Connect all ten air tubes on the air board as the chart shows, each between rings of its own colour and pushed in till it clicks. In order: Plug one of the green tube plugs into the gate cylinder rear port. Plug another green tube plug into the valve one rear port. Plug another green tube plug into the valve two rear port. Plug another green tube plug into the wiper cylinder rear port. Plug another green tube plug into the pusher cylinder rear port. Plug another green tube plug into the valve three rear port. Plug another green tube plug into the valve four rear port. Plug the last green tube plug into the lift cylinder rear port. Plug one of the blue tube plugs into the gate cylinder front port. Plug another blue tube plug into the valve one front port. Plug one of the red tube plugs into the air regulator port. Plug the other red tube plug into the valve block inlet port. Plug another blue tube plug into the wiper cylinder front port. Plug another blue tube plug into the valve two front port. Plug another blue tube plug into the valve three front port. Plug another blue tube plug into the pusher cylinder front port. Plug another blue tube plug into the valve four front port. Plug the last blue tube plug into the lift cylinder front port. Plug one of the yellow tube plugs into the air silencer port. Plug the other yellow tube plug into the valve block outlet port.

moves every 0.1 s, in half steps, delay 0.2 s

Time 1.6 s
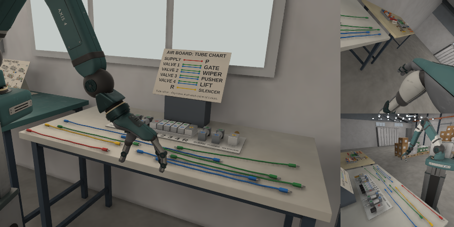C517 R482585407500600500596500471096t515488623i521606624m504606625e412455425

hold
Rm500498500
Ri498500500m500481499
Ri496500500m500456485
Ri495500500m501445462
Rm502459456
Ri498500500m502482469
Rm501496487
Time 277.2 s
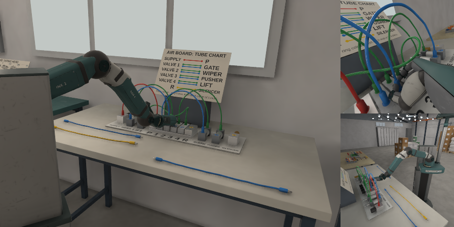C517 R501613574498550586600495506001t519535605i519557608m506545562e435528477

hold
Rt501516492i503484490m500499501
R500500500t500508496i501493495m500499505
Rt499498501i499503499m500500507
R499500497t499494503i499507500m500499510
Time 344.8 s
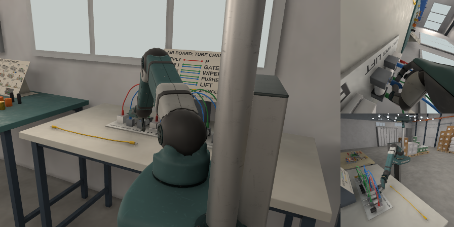C517 R464610587538546581411494545002t518534606i527558609m506545562e487525470

R505524499t505517490i497481485
R503518502498500499500t506518490i502481487
R503516502i504482488
R502510501t505518490
R502502501
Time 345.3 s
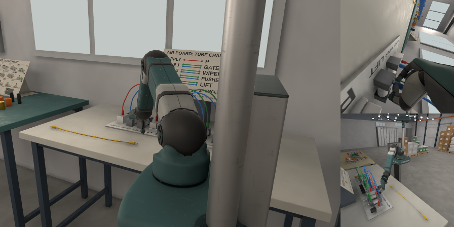C517 R465613586538546580411494545001t518535606i518558608m506545563e487526471

R502496501
R500488500
R500486500
hold
hold
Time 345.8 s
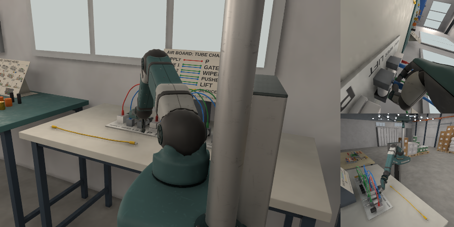C517 R465612586538547580411495545001t520535606i518558608m506545563e488525470

hold
R498492499501496494500
R496496500503494488500
R496502500503496490500
R498508499
R498514499499498497500t501516491i504483489
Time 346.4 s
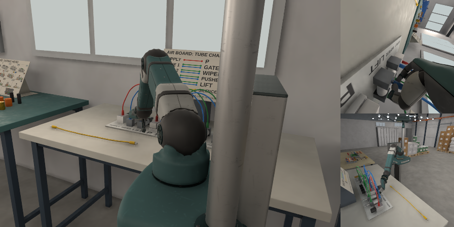C517 R465612586539544581410500543001t521535607i518558608m506545563e487526470

R498522499i504483488
R498524499t501517490i504482488
R498526499t503517490
Ri504482487
hold
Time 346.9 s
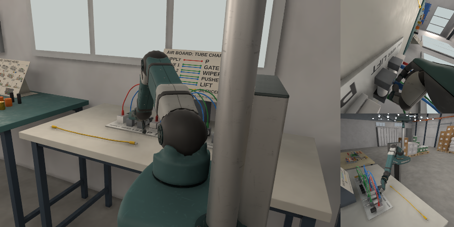C517 R465614586539542582409501542001t518535606i518558608m506545563e487527471

R500506500
R500498500
R500490500
R500484500
R500486500502500501500t502516491i504483489
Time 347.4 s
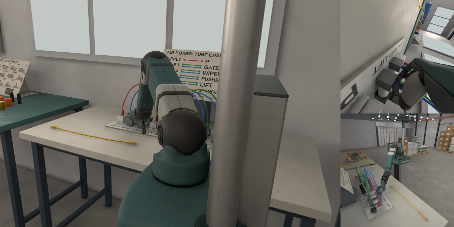C517 R464613586539543582409501542001t519535606i519557608m506545563e487526471

Rt501518489i504482487
hold
hold
R499498497
R499508497
R501512498
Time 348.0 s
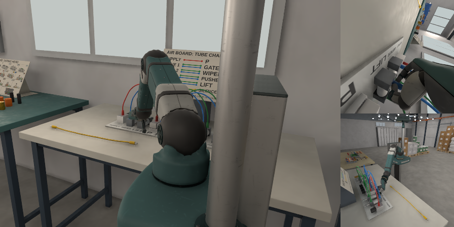C517 R464612587539542582409501542001t521535607i518557608m506545563e487526470

Rt500516491i504484489
R501508498t500517490i504483488
R500504500i504482487
R500502500
hold
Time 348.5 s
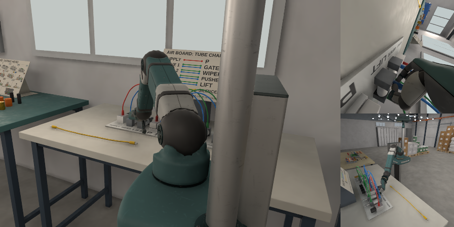C517 R465613587539542582409501543001t520535607i518557608m506545563e487526471

Rt499514492i503485490m500500499
Rt499511494i503488492
Rt499509496i502490494
R501506498t499511494i502488492
R501512498t500512494i503486491
R501518498t500514492i501483488m500500501
R502526497t500516491i498482487
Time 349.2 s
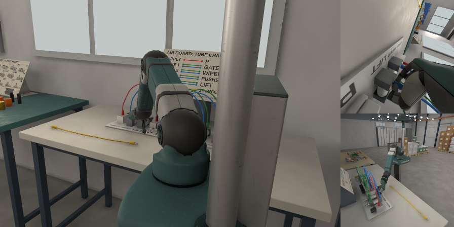C517 R464612587539542582410500543002t520534607i525558609m506545562e487527471

Rt503517491i502481486
Rt504517491
R498508499
R498502499
R500500500
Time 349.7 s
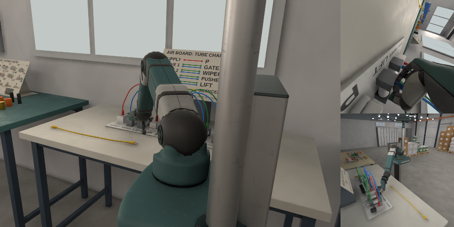C517 R464614586539542582410500543001t517535606i519557608m506545563e487527471

R500498500
hold
Rt503514493i503485489m500500499
Rt503509496i502488492
Rt503507497i502490494
Rt501506498i501492496
Rt500502499i500497498
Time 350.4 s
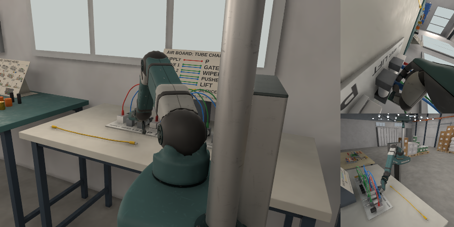C517 R464613587539542582409501542002t518535606i519557608m506545562e487527471

Rt499499500i499501500
R500500500t500496501i500503500
Rt500495502i500505500
Rt500494500i499507499m500499505
Rt500498499i499505499m500500507
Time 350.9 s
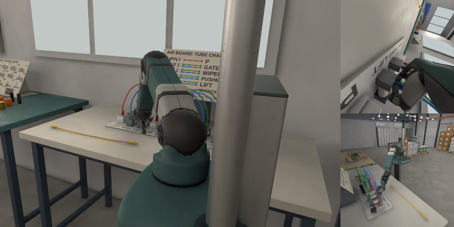C517 R464613586539543582409501542008t517530608i518561608m506545562e487527471

Ri499502500m500499509
Rt500502500m500499507
Rt500501500i500499500
Rm500500502
R500496500m500500502
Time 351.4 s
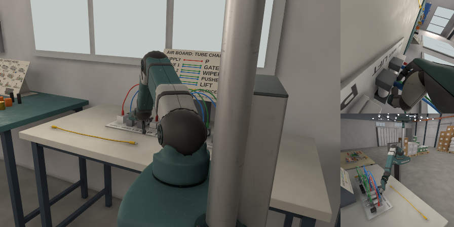C517 R464614586539543582409501542009t517530606i517565608m506544572e487527471

R500492500
R501490503
R501490503
R501492503
R500494500
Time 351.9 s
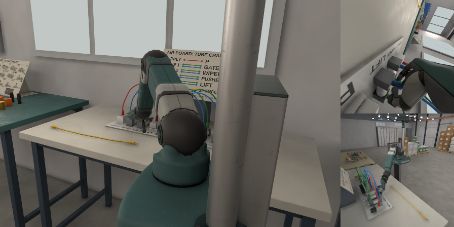C517 R464612587539543582410501543009t517530606i518565608m506543574e487526470

R500496500
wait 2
Rt500505500i500495500
hold
Ri501495500
Rt500497500i501495500
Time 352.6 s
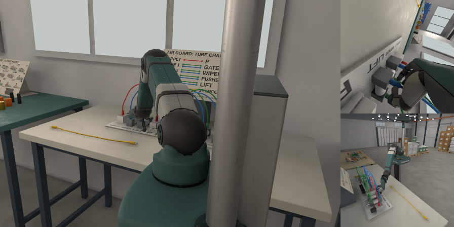C517 R464611587539543582410501543006t517532607i518562608m506543574e487525470

Ri501495500
Rt500501498i500497498
Rt501510495i501492494m500500497
Rt502517492i503487491
Rt502516492i503486491m500500497
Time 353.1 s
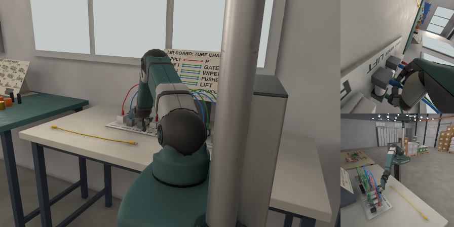C517 R464611587539543582410501543003t517532606i519557607m506544574e487525470

Rt502517492i503484491m500500497
Rm500500497
Ri503483490m500500497
R500500500i503483489m500500497
R500502500
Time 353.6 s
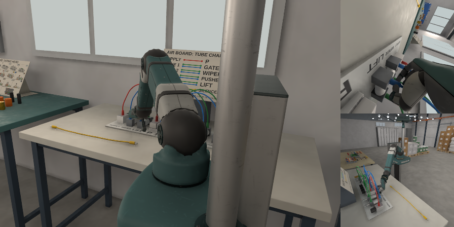C517 R464611587539543582410501543001t518534606i519557608m506544569e487525470

R500506500m500500497
R500512500
R500516500m500500497
R500520500
R502520501
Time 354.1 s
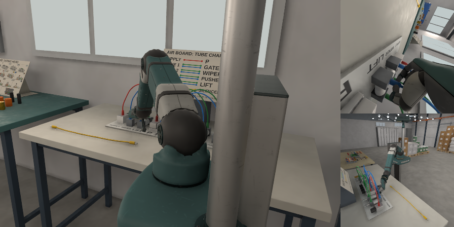C517 R464611587539542582409500543001t517535606i519557608m506544565e487526470

R502516501t504516491m500501499
R502512501
R500506500
R500502500
R500498500
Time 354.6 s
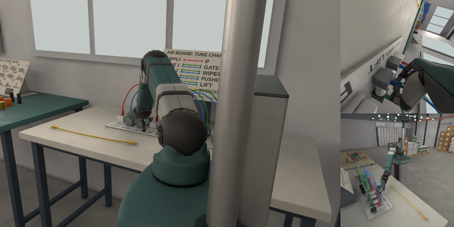C517 R464611587539543582410500543001t517534606i519557608m506545563e487526470

hold
hold
Rt502512494i502488493
Rt501504498i501496498
Rt500499500i500501500
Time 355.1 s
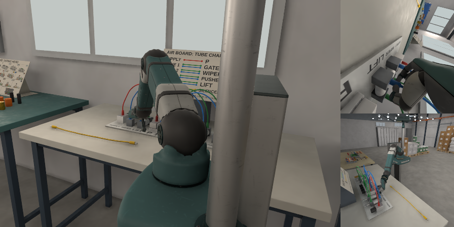C517 R464611587539542582409501542001t518534606i521557608m506545563e487525470

Rt499496500i498503499
Rt499494500i499505500m500500501
R502500501t500494500i499507499m500499505
Rt500497501i498505500m500499506
Rt500501500i498502500m500500506
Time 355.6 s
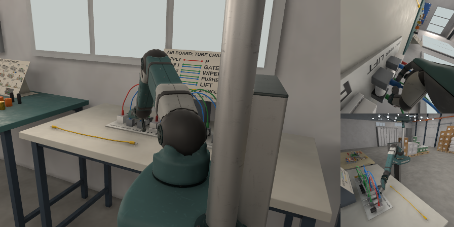C517 R464611587539543582409501542010t517528606i519562608m506544564e487525470

Ri499500500m500500506
Rm500500505
R499500497m500500504
R494498487
R489496475500498500500
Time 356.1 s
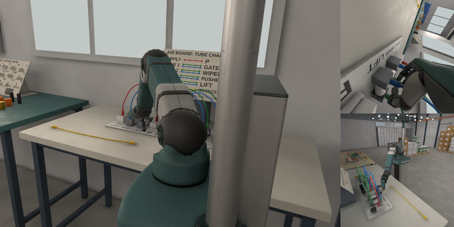C517 R464611587539543582409501542010t517529606i518565608m506544573e487525470

R487488464500496500500
R488480458
R493474449500496500500
R499472439
R506468424
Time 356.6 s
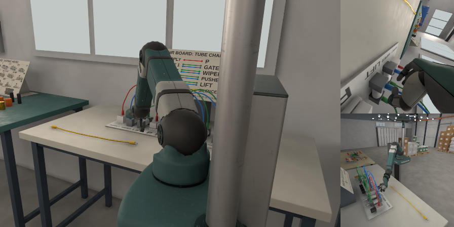C517 R461606575536542583408501540010t517529606i518565608m506544574e486516465

R519466418497500501500
R555470424490508505500
R590478435485518510500
R603484441484522511500
R607486438484524511500
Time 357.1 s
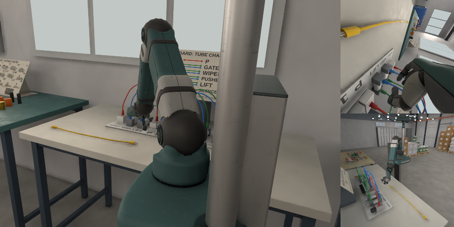C517 R474599555539550577411499546010t517529606i518565608m506544574e491499454

R606490436484524511500
R606496436484526511500
R606504436484528511500
R607510434484528511500
R607514434486530512500
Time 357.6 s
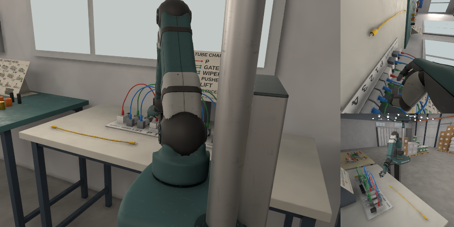C517 R499598538548563561423497563010t517529606i518565608m506544574e502488443

R606518433486532515500
R605524435486534515500
R605528435487534513500
R603528429487534513500
R595528427487534513500
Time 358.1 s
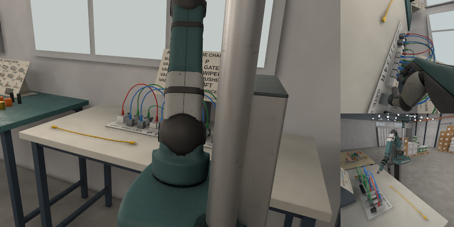C517 R525604519553576538444497583010t517529606i518565608m506544574e512484437

R579524435490530513500
R560518447492524509500
R536510471495514504500
hold
hold
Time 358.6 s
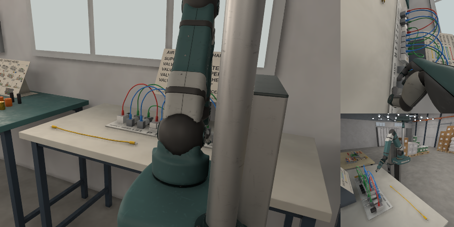C517 R542610504551584519465500594010t517529606i518565608m506544574e518483434

hold
hold
hold
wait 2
R503500499 B501500501
B508500505
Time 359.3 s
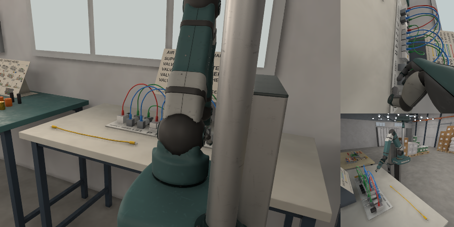C517 R542610504552583519466500594010t517529606i518565608m506544574e518483434

B520500513
B533501521
R495500501 B545501529
B554502533
B559502537
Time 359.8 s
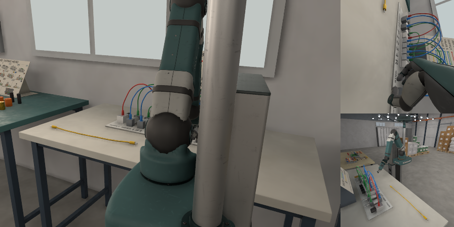C517 R524610508551583522460500592010t517529606i518565608m506544574e503483437

B562502538
B561502537
B558502535
B551502530
B542501524
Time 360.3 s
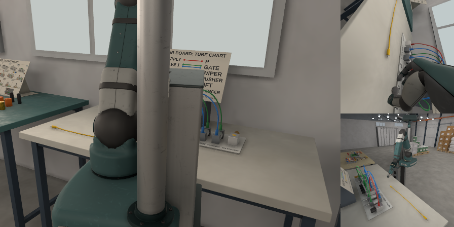C517 R475610515547583529448500585010t517529606i518565608m506544574e465483442

B530501517
B517501510
B507500501
B507500491
R500500500 B514500482
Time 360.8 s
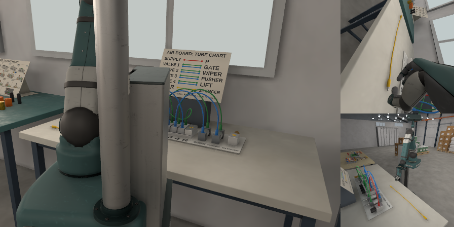C517 R454610516546583531443500582010t517529606i518565608m506544574e448483442

B523500472
R497500501 B531499462
B538499453
R502500501 B545498446
R500500500 B551497439
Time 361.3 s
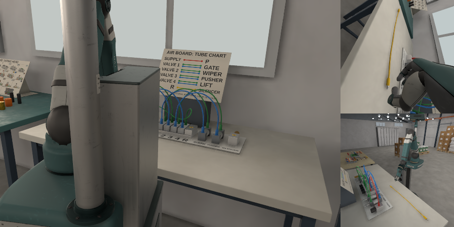C517 R454610518549583526453500588010t517529606i518565608m506544574e440483445

B557497433
B561496430
B564496424
B566495421
R502500501 B568495420
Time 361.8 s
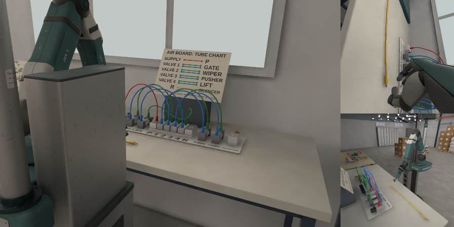C517 R454610522554583512477500597010t517529606i518565608m506544574e422483455

B568495421
B567495421
B565495423
B563495427
B559496432
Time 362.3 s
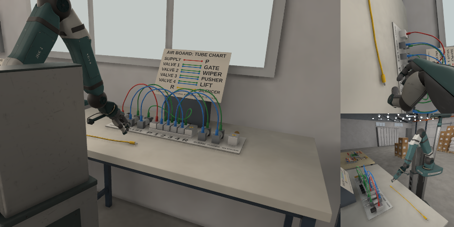C517 R455610526555583496508500600010t517529606i518565608m506544574e404483472

B554496438
B549497444
B543497452
R500500500 B536498459
B528498469
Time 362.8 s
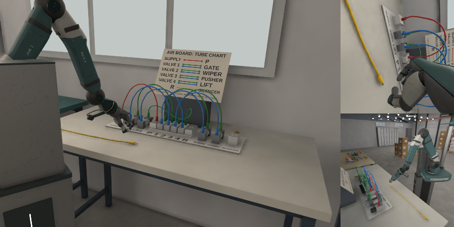C517 R457610529553583483531500595010t517529606i518565608m506544574e395483489

B520499478
R500500500 B511499488
hold
hold
hold
